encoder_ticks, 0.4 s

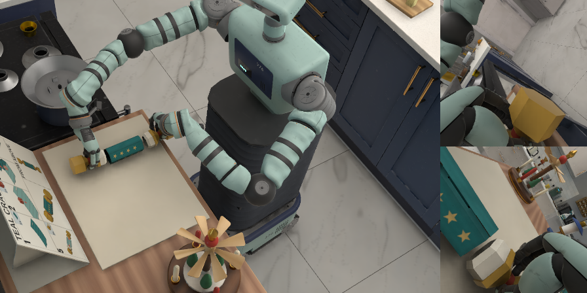R joints 80 32 -49 52 119 -75 -44, 665 -64 43, 22 8 -97, 6 99 10, 20, tips 13 22 104, 18 54 105, 4 55 105. L joints 69 35 -51 108 99 -76 1, 435 -45 42, 12 -10 -99, 9 99 -9, 19, tips 13 -22 104, 18 -52 104, 4 -55 105. Torso joints 210. Base. Camera 1045 838 1433, -43 -42 -80, -79 60 11
2959,2414,1495,2643,3403,1194,1546,20,13,22,104,18,54,105,4,55,105,2828,2449,1463,3280,3171,1184,2058,19,13,-22,104,18,-52,104,4,-55,105,210,0,0,2048

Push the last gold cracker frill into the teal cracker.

2931,2405,1539,2625,3459,1182,1493,6,14,34,101,18,47,103,4,49,103,2775,2443,1497,3278,3140,1242,1986,5,14,-34,101,18,-47,103,4,-50,103,209,0,0,2048
